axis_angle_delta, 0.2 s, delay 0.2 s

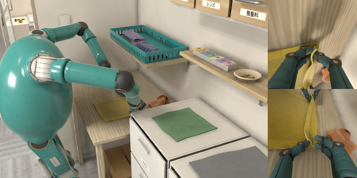R 502 -79 35, 37 66 -65, 87 0 50, 13, tips 0 -16 146, 12 14 146, -12 14 147. L 510 144 33, 49 -17 -85, 87 1 50, 0, tips 0 9 146, 12 -6 148, -12 -5 147. Base. Camera -68 -1414 868, 34 83 -43, 92 -39 -3

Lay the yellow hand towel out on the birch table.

right position: -0.7 -0.5 0.4; rotation: -0.64 0.67 -0.38 1.9; gripper: 2.4; thumb: 0.0 -0.5 0.0; index: 0.0 0.6 0.0; middle: 0.0 0.6 0.0
left position: 0.0 0.0 0.0; thumb: 0.0 -1.8 -0.9; index: 0.0 1.6 -0.7; middle: 0.0 1.5 -0.7
base: 0.0 0.0 0.0
